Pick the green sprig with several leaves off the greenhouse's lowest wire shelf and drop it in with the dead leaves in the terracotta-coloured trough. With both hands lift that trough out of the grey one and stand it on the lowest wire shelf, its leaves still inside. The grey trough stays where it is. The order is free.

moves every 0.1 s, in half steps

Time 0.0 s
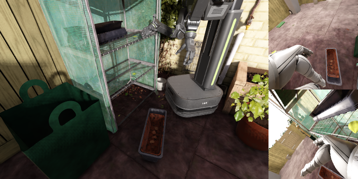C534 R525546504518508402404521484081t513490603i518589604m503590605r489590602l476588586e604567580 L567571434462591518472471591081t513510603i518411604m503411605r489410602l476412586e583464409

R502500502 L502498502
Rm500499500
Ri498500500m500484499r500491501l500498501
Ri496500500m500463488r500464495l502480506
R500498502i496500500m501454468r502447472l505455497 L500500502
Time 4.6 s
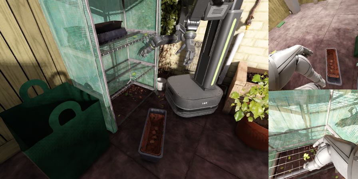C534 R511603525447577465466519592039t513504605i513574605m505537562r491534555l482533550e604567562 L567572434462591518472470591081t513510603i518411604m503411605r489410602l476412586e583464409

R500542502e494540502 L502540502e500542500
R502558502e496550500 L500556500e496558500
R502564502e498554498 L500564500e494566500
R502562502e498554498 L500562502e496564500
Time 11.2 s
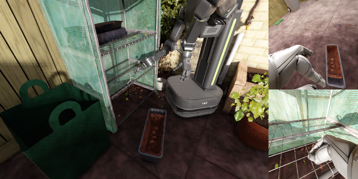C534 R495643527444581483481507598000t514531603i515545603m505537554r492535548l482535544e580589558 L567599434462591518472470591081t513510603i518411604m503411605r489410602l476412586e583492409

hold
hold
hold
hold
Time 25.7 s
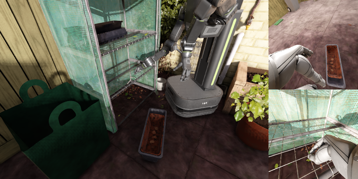C534 R495643527444581483481507598000t514531603i515545603m505537554r492535548l482535544e580589558 L567599434462591518472470591081t513510603i518411604m503411605r489410602l476412586e583492409

R500498502 L498498494500496504500t500499501i500501501m500502500r500502500l500501501e513504487
R500496502t499499500i499503501m500500501r500500501l500499501 L495496484503490508500t500493501i500507501m500507500r500507500l500505503e528508476
R500494502t499493501i499509502m500498503r500500503l500499502 L488494471505482512500t500489501i500512501m500512500r500512500l500509504e544508465
R502492502t499489501i498514502m500499506r500499503l501498504 L485492463505476516500t500486501i500510500m500512500r500512500l500509504e553508460
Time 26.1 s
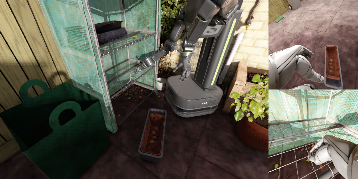C534 R495643527444581483481507598004t513527604i514550605m505536556r492535550l482534545e580589558 L565598431457589517468468589068t513501605i518422607m503420605r489420602l476419589e587493406

Rt499489501i499513501m500500504r500499506l500499505 L488494469505480514500t500488500m500512500r500512500l500508503e553516460
R502496500m500500503 L493496482t500495500i500507499m500505500r500505500l500509502e548528463
R500494500t500499500i500501500m500500502r500499503 L495496490500494506500t500495500i500503500m500505500r500505500e544530465
R500482496t500495500i500504500m500500502 L493494478503486510500i500504500m500504500r500504500e538516475
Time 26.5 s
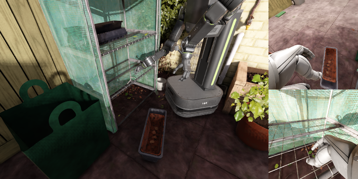C534 R495642527444581483481507598016t513519604i513560605m505536561r492534555l482533550e580589558 L564598427452586515463464586051t513492605i518428606m503429605r490429602l477429592e595496400

R501466490500498500500t500490500i500510500 L485492459505474518500t500494500m500501500e547504477
R502450472498490500500t500485500i500515500m500501501e509502491 L478490443508464524500t501480497i500510499m500505499
R503444452494482500500t500483500i500516500m500501501e509504489 L478488435510460527500t500498500i500501500m500501500
R503452428492470503500e501500492 L477488431512460529500t500505500i500499500
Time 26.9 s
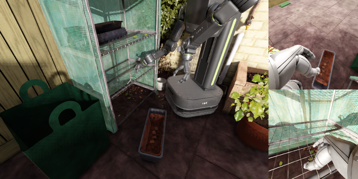C534 R495635522445581479475509596043t512502605i513577606m505537562r492534555l482533550e581589558 L560596418439579509453455576037t513482604i518433605m503432605r490431602l476430592e604497396

R502466410490462503500e492496495 L481488431512460529500
R501478400488454503500i500502500e487492493 L483490433512460529500
R501484394486450501500e478488496 L487490433514458529500
R503488392486450501500e470484496 L492492434514460529500
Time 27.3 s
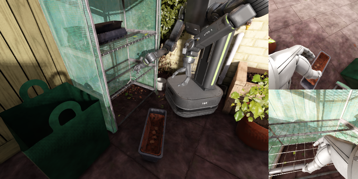C534 R495631507450579464456513589049t513498604i513581606m505537562r492534555l482533550e580588557 L557594408428569500446444563045t513489604i518431605m503431605r490431602l476430592e617501391

R503488392486450501500e467484492 L493494434516460529500
R503488392486450501500e465480488 L496496436516460529500
R501488392486448501500e459476487 L498498438518460529500
R500488390486448501500e453470483 L500498440518462529500
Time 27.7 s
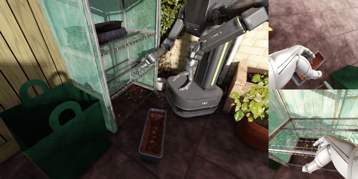C534 R496629487464575444431519570049t513498604i513581606m505537562r492534555l482533550e575585555 L555593396418556488445428542045t513489604i518431605m503431605r490431602l476430592e627504390

R500488390486448501500e444462480 L502500442520462529500
R498488390486448501500e440452474 L504504444520464529500
R499488392486450501500e438444466 L506506445522464529500
R499488400486454501500e441440460 L507510449524464528500
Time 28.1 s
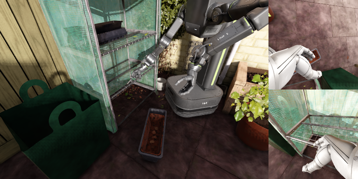C534 R497628468481570431414522547049t513498604i513581606m505537562r492534555l482533550e566579551 L555594387414545477451416522045t513489604i518431605m503431605r490431602l476430592e631504390

R498490412488458501500e449440455 L507512451526464528500
R497490430490466501500e461448457 L505516458526466528500
R498492448494474500500e473458462 L505520460528468528500
R498494470496484500500 L504524466530470528500
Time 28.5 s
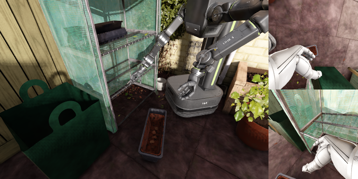C534 R497627457494567426407524529049t513498604i513581606m505537562r492534555l482533550e559571545 L556597379413535466462407501045t513489604i518431605m503431605r490431602l476430592e634505390

L502526468530470528500
L500528474532472526500
L497530480534472526500
L491532485536474526500
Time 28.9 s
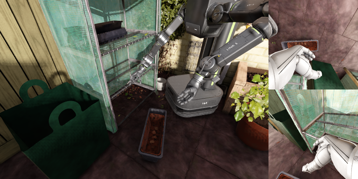C534 R497626456495566425407524527049t513498604i513581606m505537562r492534555l482533550e558569544 L555601374414529459478405479045t513489604i518431605m503431605r490431602l476430592e637510389

L487534489538476525500
L482536495540480525500
L476536500542482525500
L470534504542486523500
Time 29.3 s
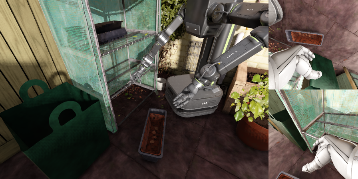C534 R497626456495566425407524527049t513498604i513581606m505537562r492534555l482533550e558569544 L552607373415527455495410456045t513489604i518431605m503431605r490431602l476430592e637518389

L466534508542488521500
L471526510535492518500
Re502498496 L477516510525494512500e482528501
L483506509517498507500e486518499
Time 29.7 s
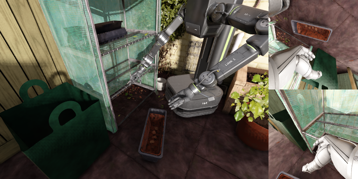C534 R496627456495566425407524527049t513498604i513581606m505537562r492534555l482533550e558569544 L547611374415527455506420441045t513489604i518431605m503431605r490431602l476430592e636526389

L484502507514500503500e482508497
L486502507512500503500e480504497
L486504507512500503500e480502497
L486504505512498503500e480506499
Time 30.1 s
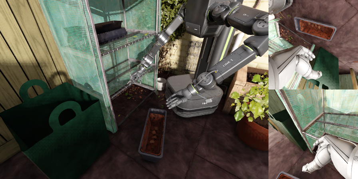C534 R497626456495566425407524527049t513498604i513581606m505537562r492534555l482533550e558569543 L544612375414529457507424435045t513489604i518431605m503431605r490431602l476430592e634527389

L480504507514500505500e476512500
L463504511526502506500e462514501
L445498512537504508500e444516502
L426486509546506503500
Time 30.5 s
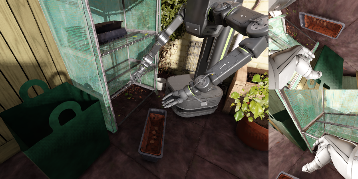C534 R496626456495566425407524527049t513498604i513581606m505537562r492534555l482533550e558569544 L538613376413531463509435424045t513489604i518431605m503431605r490431602l476430592e629528389

L418466500548508497500
L417438482545510485500
L425414465539510477500
L445400452528506470500
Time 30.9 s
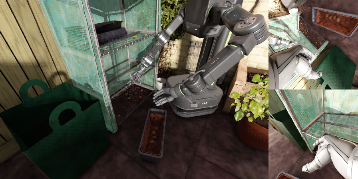C534 R496627456495566425407524527049t513498604i513581606m505537562r492534555l482533550e558569543 L525604374414545477501455411045t513490604i518431605m503431605r490431602l476430592e616528390

L464400446520500469500
L483416453512496473500
L492438464507496481500
L497464480503496490500
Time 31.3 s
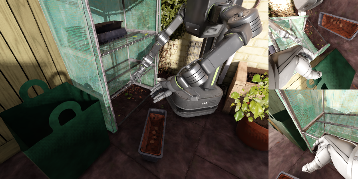C534 R497627456495566425407524527049t513498604i513581606m505537562r492534555l482533550e558569544 L521592366421558480495462408045t513490604i518431605m503431605r490431602l476430592e609522391

L499482492
hold
hold
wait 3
R502496502 L502496504
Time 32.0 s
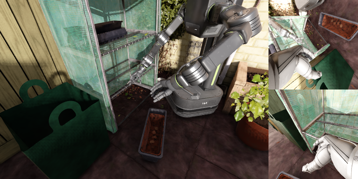C534 R496627456495566425407524527049t513498604i513581606m505537562r492534555l482533550e558569544 L521591365422559480496463407045t513490604i518431605m503431605r490431602l476430592e608522391

L502496506
hold
hold
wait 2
Ri500501500m500500502 L502496502
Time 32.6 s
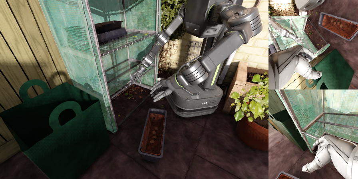C534 R497626456495566425407524527049t513498604i513581606m505537562r492534555l482533550e558569544 L521591366422559480496463407045t513490604i518431605m503431605r490431602l476430592e608521391

Rt500498500i501503500m499501513r500499505l501499502
Rt500495499i503506499m499511530r499504527l501498515
Rt500493499i504506499m498538538r496529544l499513535
Rt500494499i504505499m499549527r495549538l494542537
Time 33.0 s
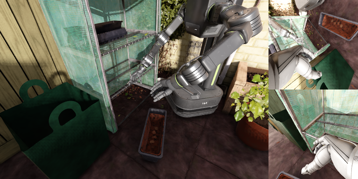C534 R497626456495566425407524527069t512492604i516588605m504560601r489547594l482537578e558569544 L521590366422559480496463407045t513490604i518431605m503431605r490431602l476430592e608521391

Rm499535511r496549518l494552520
Rm500519501r501528503l495541500
Rm500508500r503512499l499516495
Rr502506499l500507496
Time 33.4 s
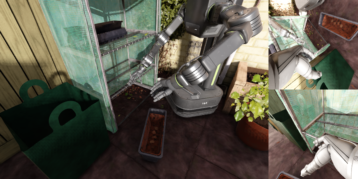C534 R497626456495566425407524527081t512490603i518589604m503588605r489587603l477584588e558569544 L521590366422559480496463407045t513490604i518431605m503431605r490431602l476430592e608521391

hold
hold
R502500502 L502500502
R502506502e500508496 L502506502e496516502
R502514502e500516496 L502514502e496526502
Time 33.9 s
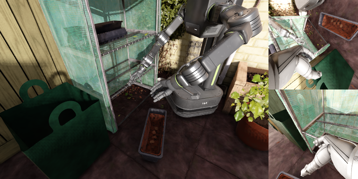C534 R497627456495566425407524527081t512490603i518589604m503589605r489590602l477585587e558569544 L521591366422559480496463407045t513490604i518431605m503431605r490431602l476430592e608522391

R502524502e500528496 L502524504e498536500
R502534502e500536496 L502532504e496542502
R502544502e500544496 L502542504e494550502
R500552502e502550494 L502552502e492556503
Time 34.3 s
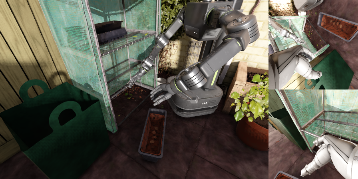C534 R497633456495566425407524527081t512490603i518589604m503589605r489590602l477585587e558574544 L522597366422559480496463407045t513490604i518431605m503431605r490431602l476430592e609527391

R500560502e503554490 L500560502e490564503
R500566502e505556488 L502566502e488566505
R502566502e505556488 L502564502e490566503
R502560502e503556492 L502558502e492562503
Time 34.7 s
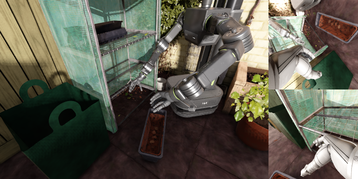C534 R497643456495566425407524527081t512490603i518589604m503589605r489590602l477586587e559583543 L522608366422559480496463407045t513490604i518431605m503431605r490431602l476430592e608537391

R502554500e502554494 L500554502e492560503
R502554502e502554494 L500552502e494560502
R502552502e500552496 L502550502e494558502
R502550502e500552496 L502550502e494556502
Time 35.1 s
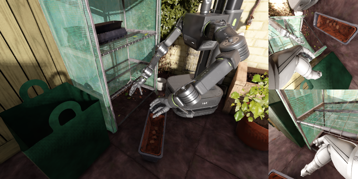C534 R497652456495566425407524527081t512490603i518589604m503589605r489590602l477586587e559592543 L521617366422559480496463407045t513490604i518431605m503431605r490431602l476430592e608546391

R500548502e500552496 L502548502e494556502
R500552500e502552494 L502552502e494558502
R500552500e500554496 L502552502e494560502
R502556500e500556496 L502556502e494562502
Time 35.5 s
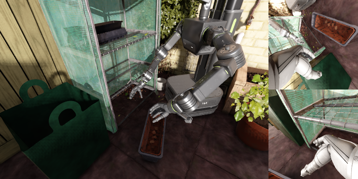C534 R497661456495566425407524527081t512490603i518589604m503589605r489590602l477586587e559601543 L522625366422559480496463407045t513490604i518431605m503431605r490431602l476430592e608555391

R502554502e500558498 L500554502e494562502
R502558502e502558496 L500556502e494562502
R502556502e502558496 L500554502e494562502
R500554502e500556496 L502552502e496560502
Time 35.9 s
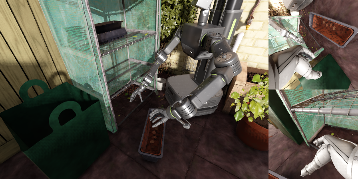C534 R497670456495566425407524527081t512490603i518589604m503589605r489590602l477587586e559610543 L521634366422559480496463407045t513490604i518431605m503431605r490431602l476430592e608564391

R500554502e502556496 L502554502e494560502
R500554502e500554496 L502554502e494560502
R502554500e500554496 L502552502e494560502
R502554500e500556496 L502554502e494560502
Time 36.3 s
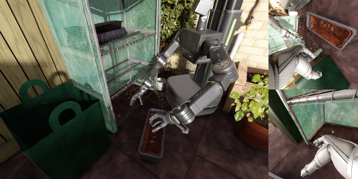C534 R497679456495566425407524527081t512490603i518589604m503589605r489590602l477587586e559619543 L522643366422559480496463407045t513490604i518431605m503431605r490431602l476430592e608573391

R502556500e502556496 L502554502e494562502
R500558502e502556496 L500556502e494562502
R500558502e502556496 L500556502e494562502
R500556502e502556496 L500556502e494562502
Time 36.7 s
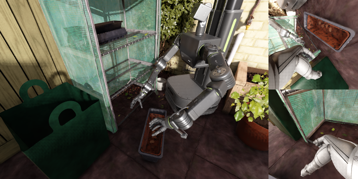C534 R497688456495566425407524527081t512490603i518589604m503589605r489590602l477587586e559628543 L522653366422559480496463407045t513490604i518431605m503431605r490431602l476430592e608582391

R502554502e502556498 L502554502e496560502
R502552500e500554498 L502552502e496558502
R500552500e500556498 L502552502e496558500
R500554500e500558498 L502554502e496560500
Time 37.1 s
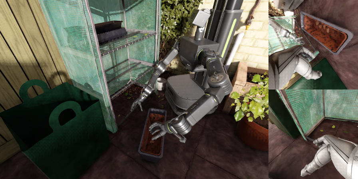C534 R497697456495566425407524527081t512490603i518589604m503589605r489590602l477587586e559637543 L522662366422559480496463407045t513490604i518431605m503431605r490431602l476430592e608591391

R500556502e502560498 L500556502e496562502
R502556502e502558498 L500556502e494562502
R502556502e502556496 L500554502e494560502
R500550500e500554498 L502548502e496556500
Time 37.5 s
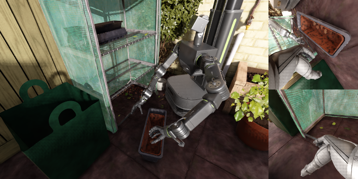C534 R497706456495566425407524527081t512490603i518589604m503589605r489590602l477587586e559647543 L522671366422559480496463407045t513490604i518431605m503431605r490431602l476430592e608600391

R500544500e496554502 L502542502e500554500
R500534500e494546504 L502532500e500546500
R500524500e498532504 L500524502e498534500
Re500518500 Le496522500
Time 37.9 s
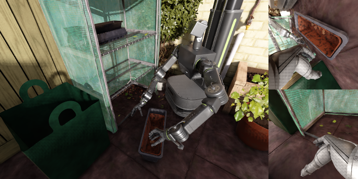C534 R497712456495566425407524527081t512490603i518589604m503589605r489590602l477587586e558654544 L522676366422559480496463407045t513490604i518431605m503431605r490431602l476430592e608607391

hold
R502502502
hold
hold
hold
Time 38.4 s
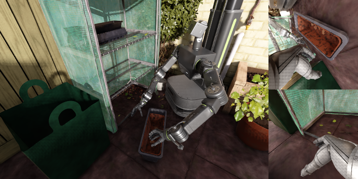C534 R497712456495566425407524527081t512490603i518589604m503589605r489590602l477587586e558655544 L522677366422559480496463407045t513490604i518431605m503431605r490431602l476430592e609608391

R500500500 L502500500
R500508500e500508496 L502508500e494512502
R500518500e500516496 L502516500e494522502
R500522500e502520498 L500520502e494526502
hold
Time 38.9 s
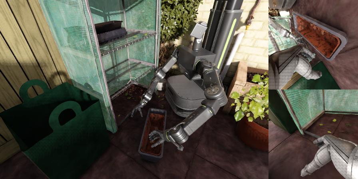C534 R497715456495566425407524527081t512490603i518589604m503589605r489590602l477587586e558657544 L522679366422559480496463407045t513490604i518431605m503431605r490431602l476430592e608611391

hold
R502500502
hold
hold
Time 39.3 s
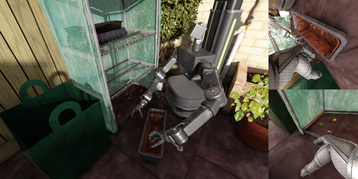C534 R497716456495566425407524527081t512490603i518589604m503589605r489590602l477587586e558658544 L521680366422559480496463407045t513490604i518431605m503431605r490431602l476430592e608611391

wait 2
R491496509502502502500
R470494528509504507500e500502502
R442492558521508513500e500504506
R414492596533512516500e501508512
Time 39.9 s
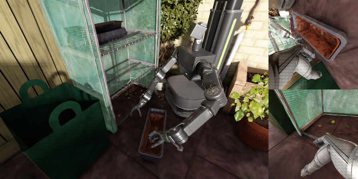C534 R493715459492569428407520529081t512490603i518589604m503589605r489590602l477587586e558659544 L522680366422559480496463407045t513490604i518431605m503431605r490431602l476430592e609611391

R395496639547518515500e501510518
R386506684559522512500e502512524
R393520726568524503500e504514528
R411534759576526493500e504516532
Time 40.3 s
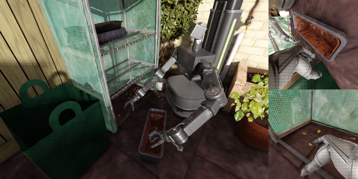C534 R475716485481585451409504542081t513490603i518589604m503589605r489590602l477587586e558660548 L522680366422559480496463407045t513490604i518431605m503431605r490431602l476430592e609612391

R443548777577526479500e504516536
R477554772572524469500e504516536
R505554752564522462500e506514532
R525550715553518460500e506510528
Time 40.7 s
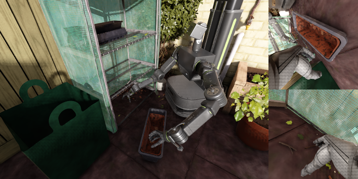C534 R468724529490599490415497553081t512490603i518589604m503589605r489590602l477587586e559663555 L522680366422559480496463407045t513490604i518431605m503431605r490431602l476430592e609612391

R533540664540514465500e505508520
R529526606526508476500e503506512
R518514557
hold
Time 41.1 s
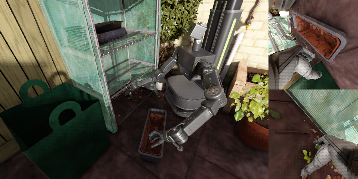C534 R473729550505600507418500558081t513490603i518589604m503589605r489590602l477587586e560665557 L522680366422559480496463407045t513490604i518431605m503431605r490431602l476430592e609612391

hold
R502498504
hold
Rt500502501i500499500r500499500l500499501
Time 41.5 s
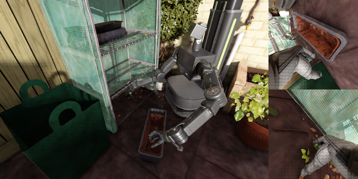C534 R473729552506599509418500558081t513490603i518589604m503589605r489590602l477587586e560665558 L522680366422559480496463407045t513490604i518431605m503431605r490431602l476430592e608612391

R500500500t500511501i500494501m500494500r500494500l500495503
R498500498t500514501i500489501m500489500r500489500l500491504
R498502498i500488501m500488500r500489500l500491504
R498504498t500504500i500495500m500495500r500496500l500498501
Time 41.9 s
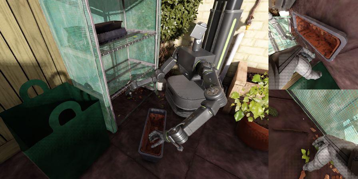C534 R473729552506599509418500558063t513503604i518578606m503579605r489580602l477578590e559664557 L522680366422559480496463407045t513490604i518431605m503431605r490431602l476430592e608612391

R498506498t500502500i500496500m500495500r500496500l500498501
R496506498t500505500i500499500m500499500r500496500
R498508500t500509500i500497500m500499500
R498508500t500501500i500499500m500499500
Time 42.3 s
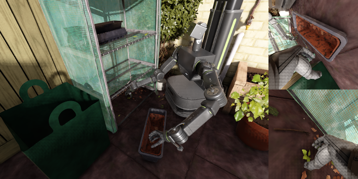C534 R473731551506599509418500558055t513508605i518575606m503576605r489575602l477577591e558663557 L522680366422559480496463407045t513490604i518431605m503431605r490431602l476430592e608612391

R500508500t500497500m500498500
R500508500t500495500
hold
R502506500
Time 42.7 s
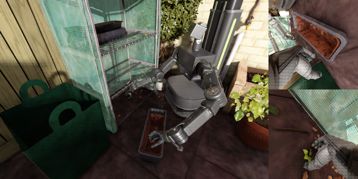C534 R473732551506599509418500558057t513505605i518574605m503574605r489575602l477576591e557662556 L522680366422559480496463407045t513490604i518431605m503431605r490431602l476430592e608612391

R500504500
R500504500
R500504500
hold
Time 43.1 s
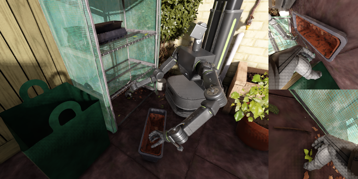C534 R472733551506599509418500558057t513505605i518574605m503574605r489575602l477576591e557662556 L522680366422559480496463407045t513490604i518431605m503431605r490431602l476430592e608612391

R502504500
hold
R500504500
R500502500
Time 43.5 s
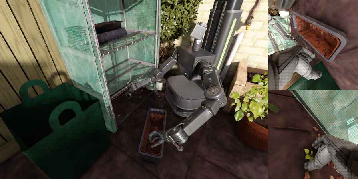C534 R473734551506599509418500558057t513505605i518574605m503574605r489575602l477576591e556661556 L522680366422559480496463407045t513490604i518431605m503431605r490431602l476430592e608612391

R500504500
hold
R502504500
hold
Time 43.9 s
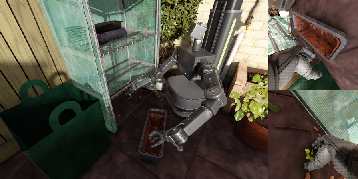C534 R472734551506599509418500558057t513505605i518574605m503574605r489575602l477576591e556660556 L522680366422559480496463407045t513490604i518431605m503431605r490431602l476430592e608612391

R502504500
hold
R500504500
R500504500
